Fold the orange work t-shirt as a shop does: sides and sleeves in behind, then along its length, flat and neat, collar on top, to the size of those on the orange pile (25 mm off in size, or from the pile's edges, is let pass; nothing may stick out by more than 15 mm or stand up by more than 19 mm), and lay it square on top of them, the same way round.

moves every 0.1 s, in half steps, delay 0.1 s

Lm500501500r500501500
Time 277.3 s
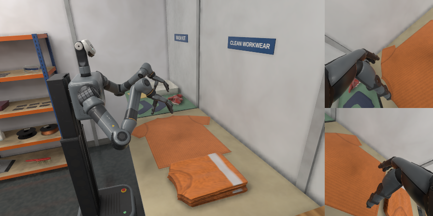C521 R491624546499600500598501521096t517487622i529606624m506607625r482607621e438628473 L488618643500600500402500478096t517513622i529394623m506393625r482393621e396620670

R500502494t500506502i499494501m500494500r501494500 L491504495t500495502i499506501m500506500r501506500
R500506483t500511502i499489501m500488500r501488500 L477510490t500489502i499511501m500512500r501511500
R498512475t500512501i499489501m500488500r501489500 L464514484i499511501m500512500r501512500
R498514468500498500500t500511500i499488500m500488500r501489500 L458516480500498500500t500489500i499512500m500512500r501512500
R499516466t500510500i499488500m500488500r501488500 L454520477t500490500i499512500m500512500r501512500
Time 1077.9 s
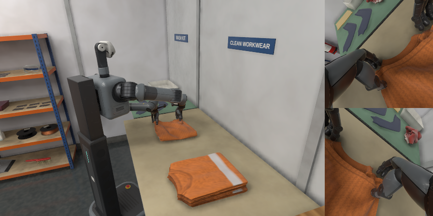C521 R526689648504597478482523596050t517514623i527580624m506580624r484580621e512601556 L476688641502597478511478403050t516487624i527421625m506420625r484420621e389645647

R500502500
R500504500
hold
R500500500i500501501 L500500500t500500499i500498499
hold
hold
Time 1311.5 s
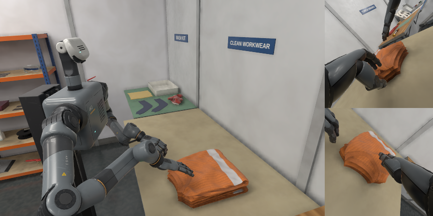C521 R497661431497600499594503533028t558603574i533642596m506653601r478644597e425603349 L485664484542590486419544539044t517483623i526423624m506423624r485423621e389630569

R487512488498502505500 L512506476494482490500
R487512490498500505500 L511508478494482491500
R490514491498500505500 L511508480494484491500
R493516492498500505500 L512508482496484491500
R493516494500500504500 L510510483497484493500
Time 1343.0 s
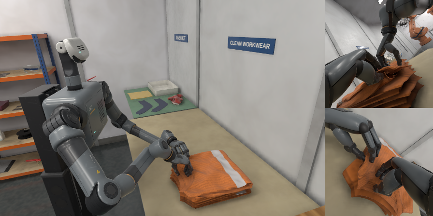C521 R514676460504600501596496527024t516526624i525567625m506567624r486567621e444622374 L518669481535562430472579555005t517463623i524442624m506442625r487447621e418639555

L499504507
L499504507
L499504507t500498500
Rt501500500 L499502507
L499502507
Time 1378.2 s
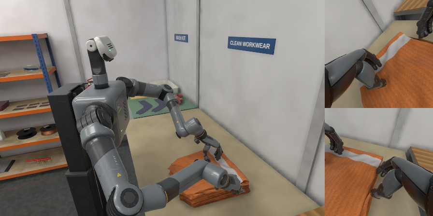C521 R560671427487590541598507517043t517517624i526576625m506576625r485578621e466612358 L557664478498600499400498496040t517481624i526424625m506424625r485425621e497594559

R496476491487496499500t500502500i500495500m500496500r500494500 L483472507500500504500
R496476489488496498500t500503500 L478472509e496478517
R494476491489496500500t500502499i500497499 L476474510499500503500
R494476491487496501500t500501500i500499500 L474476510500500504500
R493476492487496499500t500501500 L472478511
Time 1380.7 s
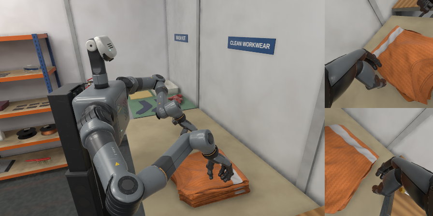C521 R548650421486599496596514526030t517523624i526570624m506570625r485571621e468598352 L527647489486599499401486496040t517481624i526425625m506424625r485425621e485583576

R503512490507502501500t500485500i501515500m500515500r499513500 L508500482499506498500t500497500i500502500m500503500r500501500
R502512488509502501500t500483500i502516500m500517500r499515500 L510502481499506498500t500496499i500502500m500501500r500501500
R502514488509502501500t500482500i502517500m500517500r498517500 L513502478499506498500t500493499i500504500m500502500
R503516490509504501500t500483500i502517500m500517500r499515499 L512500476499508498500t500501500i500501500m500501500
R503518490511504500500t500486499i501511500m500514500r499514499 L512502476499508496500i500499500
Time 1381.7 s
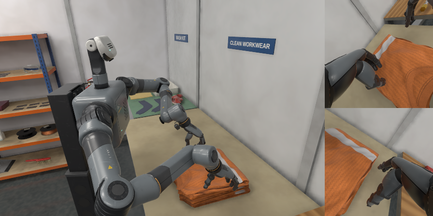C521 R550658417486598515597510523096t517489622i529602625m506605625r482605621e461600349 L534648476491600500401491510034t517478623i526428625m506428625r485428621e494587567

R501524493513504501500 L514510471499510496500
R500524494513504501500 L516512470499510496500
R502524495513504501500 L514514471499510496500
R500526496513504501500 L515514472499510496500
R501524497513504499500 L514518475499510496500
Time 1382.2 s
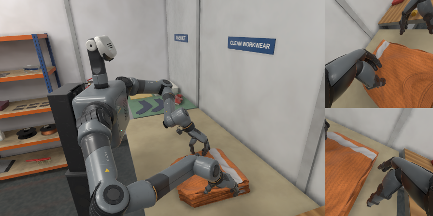C521 R550665415486595528597509521096t517489622i529602625m506605625r482605621e458603349 L539652468493600500402493520034t517478623i526428625m506428625r485428621e497589561

R499524498513504499500 L514520475499510496500
R500524500513504501500 L512520476499508496500
R500524500513502501500 L510520477499508496500
R499522503513502499500 L510522481500510496500
R498520505511504500500 L509524484499510496500
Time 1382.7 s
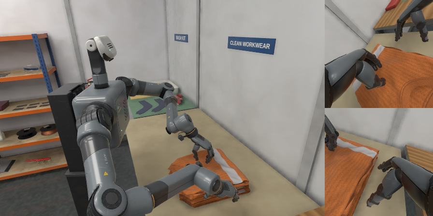C521 R550671415486591539598507519096t517489622i529602625m506605625r482605621e456605350 L542656462496600500404496527034t517479623i526428625m506428625r485428621e499592557

R498518505511504500500 L507524484499508498500
R499518507511502500500 L506522487499508498500e506506487
R497514510509502501500 L504520490499506496500e503504492
R497512510509502501500 L504520490499506496500
R497508510507502501500 L503518492499506498500
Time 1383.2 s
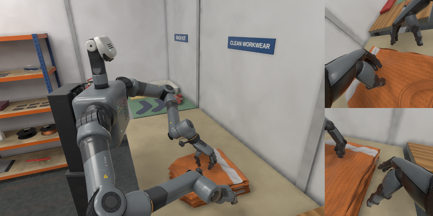C521 R550676418487587548598505517096t517489622i529602625m506605625r482605621e455609351 L544663458499600500406499535034t517479623i526428625m506428625r485428621e500595553

R497506510506502500500 L502516495499504498500
hold
hold
hold
hold
R497498503
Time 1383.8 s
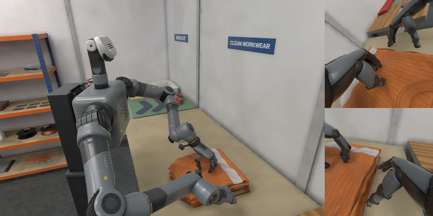C521 R549677419488585552599504516096t517489622i529602625m506605625r482605621e454610351 L545666457500600500407500538034t517479623i526428625m506428625r485428621e500597552

R496498506499500503500
R496498510 L500500500
R496498512
R496500510
R497500510
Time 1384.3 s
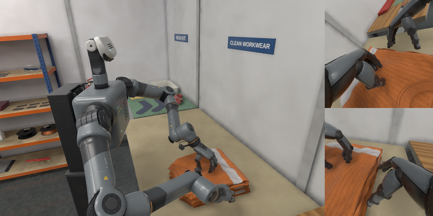C521 R548677421487585552599505516096t517489622i529602625m506605625r482605621e454611352 L545666457500600500407500538034t517479623i526428625m506428625r485428621e500597552

R498500512
R498500512
R498500512
R496500512
R496500512
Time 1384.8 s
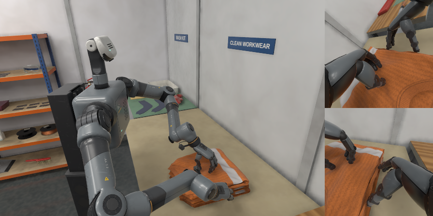C521 R548677424487585552599505516096t517489622i529602625m506605625r482605621e454612353 L545666457500600500407500538034t517479623i526428625m506428625r485428621e500597552

R497500510
R497500510i500502499
R497500510i500503499
R497500510
R497500508
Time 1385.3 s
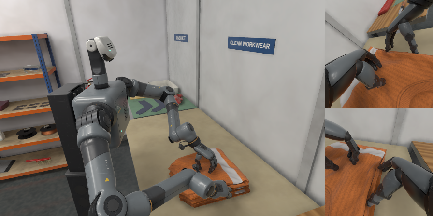C521 R547677427487585552599505516096t517489622i529603625m506605625r482605621e454614354 L545666457500600500407500538034t517479623i526428625m506428625r485428621e500597552

Ri500502499
hold
hold
hold
Ri500504499
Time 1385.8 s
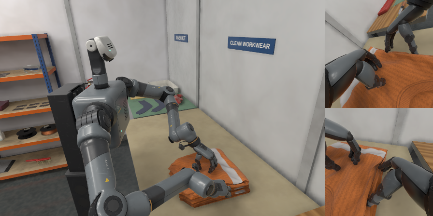C521 R547677428487585552599505516096t517489622i529602625m506605625r482605621e454614354 L545666457500600500407500538034t517479623i526428625m506428625r485428621e500597552

Ri501505498
L500502500
Ri500501500 L500508500
Ri500499501 L500512500
Ri500498501 L500512500
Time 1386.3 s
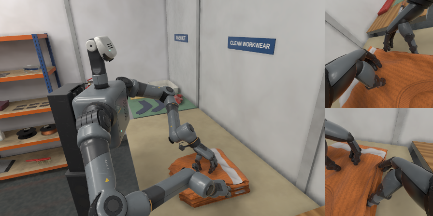C521 R547677428487585552599505516096t517489622i529607623m506605625r482605621e454614354 L545667457500600500407500538034t517479623i526428625m506428625r485428621e500597552

L498512501
L498510501
L500510500
L501512502
L501512502
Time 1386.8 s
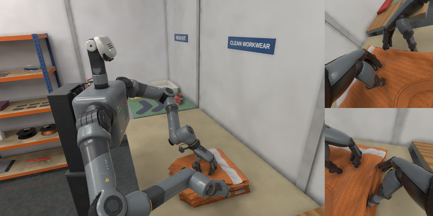C521 R547677428487585552599505516096t517489622i529605624m506605625r482605621e454614354 L545670457500600500407500538034t517478623i526428625m506428624r485428621e499599551

L500512500
L500512500
L500510500
L500510500
L499512503m500499501r500499501
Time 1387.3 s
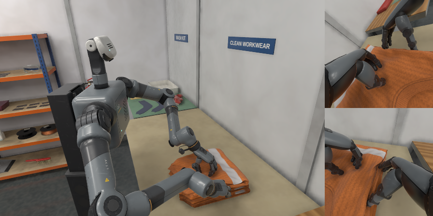C521 R547677428487585552599505516096t517489622i529605624m506605625r482605621e454614354 L545672456501600500407501538033t517478623i526429624m506429624r485428621e499600551

L499514503
L500500500
Li500498501
Lm500498501
hold
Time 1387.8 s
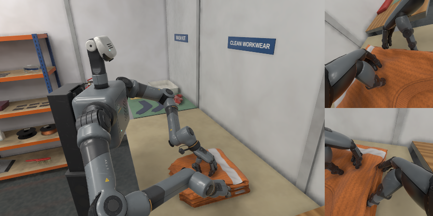C521 R547677428487585552599505516096t517489622i529605624m506605625r482605621e454614354 L545672456501600500407501538034t517479623i526428625m506428624r485428621e499600551

hold
hold
hold
R501496497498500501500t500508501i500497501m500498500r500496500 L499494503501498502500r500500499
R501490493494498500500t500513501i499491501m500492500r501491500 L500484504501496504500
R503486490491498499500t500515501i499488501m500489500r501488500 L498478505501496504500
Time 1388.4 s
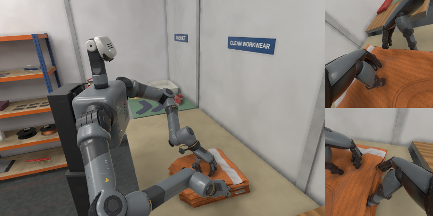C521 R547677428487585551599506516096t517491623i529604624m506605625r482604621e454614354 L545671457500600500407500537034t517479624i526427625m506428625r485428621e499600551

R501484491491498499500t500512500i499490499m500489499r501488500 L498472505501496502500i500500499
R501480491491498499500t500513500i499491499m500489500r501488500 L495468509501494502500i500501499m500501500
R501480491491496499500t500514500i499490500m500488500r501488500 L492466512501492502500
R499478492489496500500t500515500i499488500m500488500r501488500 L490468517501492504500
R498478490489496500500i499488500m500488500r501488500 L489470520501492504500
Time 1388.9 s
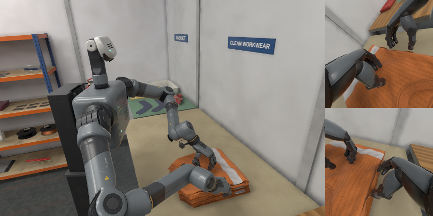C521 R547672425486589544598506518057t517513624i527586625m506587625r484584621e455611352 L543663459498600500405498532034t517479624i526428624m506427625r485428620e499597554

R500476489489496500500t500502500i499488500m500488500r501490500 L486470523501492502500e496478521
R498476490487496501500t500501500i500495500m500495500r500495500 L483472528501492504500
R496474491487496501500t500501500i500496500m500495500r500497500 L482474531500492504500
R495474493487496501500t500503499m500499499 L480476532500492504500
R496472491487496499500t500501500m500498500 L479478534501492504500
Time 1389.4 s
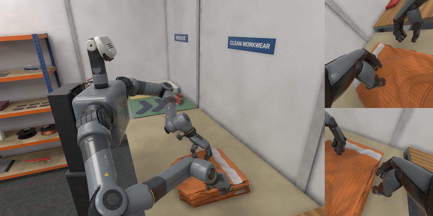C521 R547666422485593533597509521034t517522624i526572625m506573625r485571621e457606350 L539656466495600500403495525034t517479624i526428624m506428625r485428620e497592560

R494474491487496499500t500503500i500498500m500499500 L477482535501490504500
R494472491487496501500t500506499i500496499m500498500 L478484537501490504500
R493472492487496501500t500499500i500500499m500499500 L478484537501490504500
R491474495487496501500t500498500i500501500 L476484538501492504500
R491474495487496499500 L476488538501492504500e481480527
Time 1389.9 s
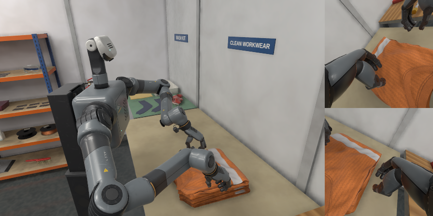C521 R545658419484597520597512523027t517526623i526569624m506570624r485570621e458600348 L533650476492600500402492515034t517479624i526428624m506428625r485428620e491588570

R490474496487496499500 L478490537501492504500
R488476498487496501500 L477490535501492504500
R488476498487496501500 L477490535501492504500
R487478501487498501500 L479492532501492504500
R487480501489498500500 L480494532501492504500
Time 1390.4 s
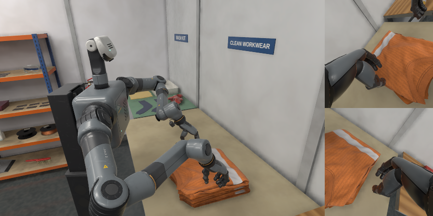C521 R542651418483598508596514525029t517524623i526570624m506570624r485570621e459597347 L527647486489599500401489508034t517479624i526428624m506428625r485428620e486584576

R488482503491496499500 L481494529501492504500
R488486503492496501500 L486496523501494502500e474514517
R490490502494498500500 L488496513e463566510
R491492504494498500500 L490496513501498502500e447614502
R489492504494498500500 L489496515e435632489
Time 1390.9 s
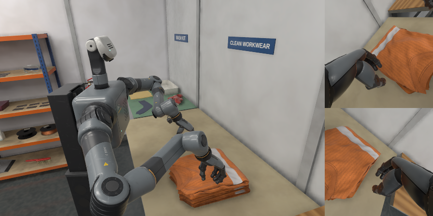C521 R539647418483599500595516526029t517524623i526570624m506570624r485570621e461594347 L522646492487599500401487503034t517479624i526428624m506428625r485428620e478588581

R489492504494498500500 L491498521501494502500e434620481
L493500516e457572483
Le484526491
hold
hold
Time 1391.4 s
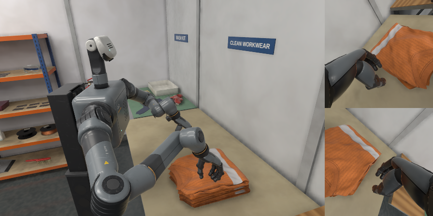C521 R537646419483598495595517527029t517524623i526570624m506570624r485570621e461594347 L520645496485599500401485500034t517479624i526428624m506428625r485428620e465611578

Rt500496500i500503500m500503500r500503500 L501500502t500503500i500497500m500497499r500497501
R500498500t500491500i501509500m500509500r499509500 L500498504t500509500i501491500m500492499r499492501e493510499
R500496500t500486500i501514500m500514500r499513500 L500496504t500514500i501487500m500487500r499487500e488522492
R501496497t500483500i502516500m500516500r499515500 L500496504499500498500t500516500i501484500m500484500r499485500e483526490
R501496497501500497500t500482500i502517500m500517500r498517500 L500496504t500517500i502483500m500483500r498483500e481526490
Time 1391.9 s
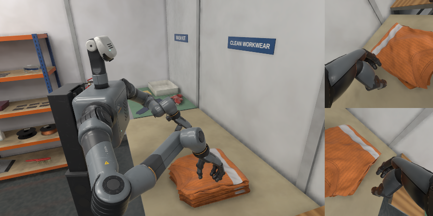C521 R538645419483598495595517527046t517516623i526578625m506579625r485579621e461594347 L520645497485599500401485500050t517487624i527420624m506420624r484420621e464614577

R501496497t500482500i502517500m500517500r498518500 L500496504501502497500t500517499i502484500m500482500r499484500e480528487
R501496497t500483499i502516499m500517500r499516500 L500496506t500516498i501488500m500484500r499487500e479530485
R503494497t500489498r499509500 L499496507r499492500e480532482
R503494497499498498500r499506500 L500496506499500498500i500496499r499494500e480530482
R502496495i500501500 L500494506e478528483
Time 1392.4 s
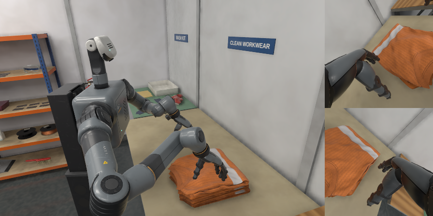C521 R538644418484599496595516527096t517489622i529605624m506605625r482604621e461593346 L520644498487599500401487500096t517512622i529396624m506394625r482396622e459622573

R500496496 L499496507501502497500e479528480
R501496497 L499496507e479526480
R501496497501500497500 L500496506e481524480
R503496497 L500496506e483522479
R501496497 L500496506499500498500e484520483
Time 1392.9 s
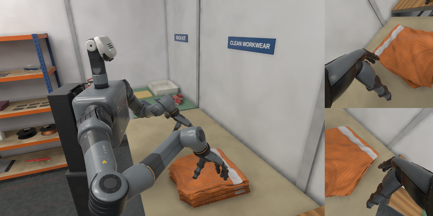C521 R539643417486599496595515527096t517487622i529605624m506606625r482607621e460592346 L520643500488599500401488502096t517513622i529394624m506393625r482393621e453629568

R501496497 L500496506e485518484
R502496499 L500496504e490516485
R502496499 L499498503502502499500e490512487
hold
L501500502500500500500
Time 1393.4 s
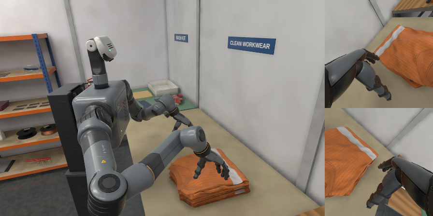C521 R539642416486599496595514527096t517487622i529605624m506606625r482607621e460591345 L520642502489599501401489502096t517513622i529394624m506393625r482393621e449633563

hold
R500500500 L500500500
B499500500
B492500500
B480500500
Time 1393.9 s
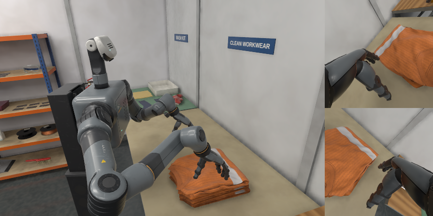C521 R539642416486599496595514527096t517487622i529605624m506606625r482607621e460591345 L520642502489599500401489502096t517513622i529394624m506393625r482393621e449633563

B466500500
B454500500
B445500500
B441500501
B441500501
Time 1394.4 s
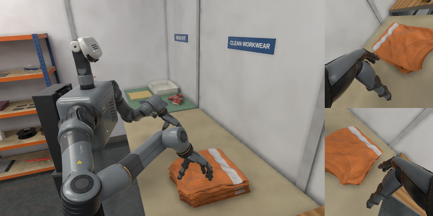C521 R519642416486599496595515527096t517487622i529605624m506606625r482607621e440591346 L501642502489599500401489502096t517513622i529394624m506393625r482393621e429634564

B445500500
R504502499500498500500 B453500500
B464500500
R504502500500500500500 B477500500
R507504501
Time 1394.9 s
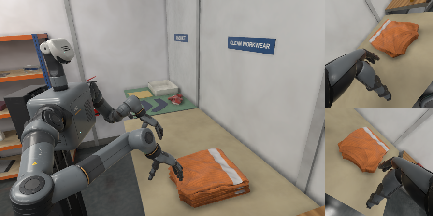C521 R491642417487599496595514528096t517487622i529605624m506606625r482607621e412591346 L472642503490599500401490502096t517513622i529394624m506393625r482393621e402633564

hold
hold
hold
hold
hold
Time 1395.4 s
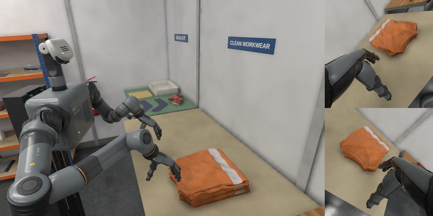C521 R490643417486599496595514528096t517487622i529605624m506607625r482607621e410591346 L472642503489599500401489502096t517513622i529394624m506393625r482393621e400633564

hold
hold
hold
hold
hold
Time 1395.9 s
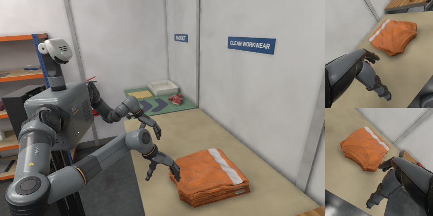C521 R490642417487599496595514528096t517487622i529605624m506607625r482607621e410591346 L471642503489599500401489502096t517513622i529394624m506393625r482393621e400633564

hold
hold
hold
hold
hold
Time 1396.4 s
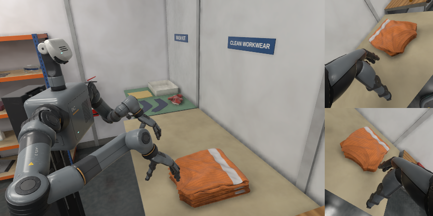C521 R490642417487599496595514528096t517487622i529605624m506606625r482607621e410591346 L471642503489599500401489502096t517513622i529394624m506393625r482393621e400633564

hold
hold
hold
hold
hold
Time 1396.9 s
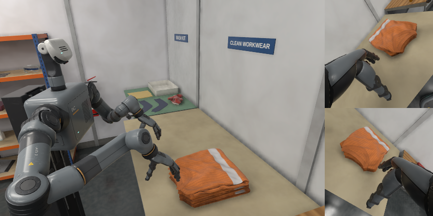C521 R490642417487599496595514528096t517487622i529605624m506606625r482607621e410591346 L471642503489599500401489502096t517513622i529394624m506393625r482393621e400633564

hold
hold
hold
hold
hold
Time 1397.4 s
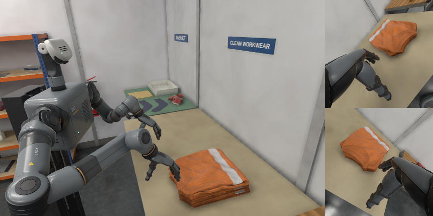C521 R490642417487599496595514528096t517487622i529605624m506606625r482607621e410591346 L471642503489599500401489502096t517513622i529394624m506393625r482393621e400633564

done
